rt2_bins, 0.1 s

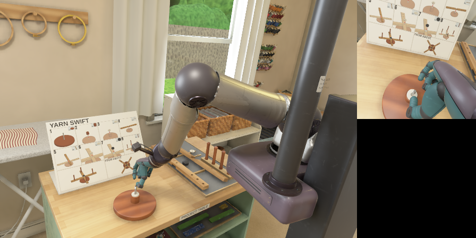R 396 380 889, -7 36 -93, 100 -2 -8, 24, tips 17 20 106, 16 74 107, 6 43 74, -10 40 66, -22 39 60. Camera -418 611 1479, 85 -40 -35, -40 -91 9

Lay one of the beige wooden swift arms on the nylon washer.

0 128 128 129 128 128 128 192 128 128 128 128 128 128 128 128 128 128 128 128 128 128 128
